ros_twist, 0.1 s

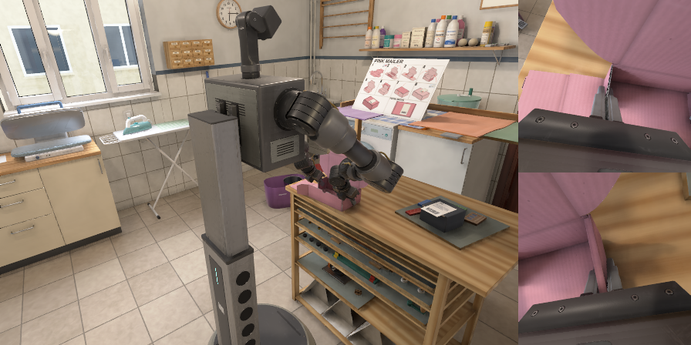R 532 -72 874, 56 1 -83, 1 -100 -1, 10. L 543 141 893, 63 -1 -77, -2 -100 0, 2. Base. Camera -544 -894 1609, 51 76 -40, 82 -57 -6

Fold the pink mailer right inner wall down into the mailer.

right_twist: {linear: {x: -0.008, y: -0.007, z: 0.051}, angular: {x: 0.04, y: 0.12, z: 0.35}}
right_gripper: {position: 0.000}
left_twist: {linear: {x: 0.000, y: 0.000, z: 0.020}, angular: {x: 0.00, y: 0.00, z: 0.00}}
left_gripper: {position: 0.015}
cmd_vel: {linear: {x: 0.000, y: 0.000}, angular: {z: 0.00}}
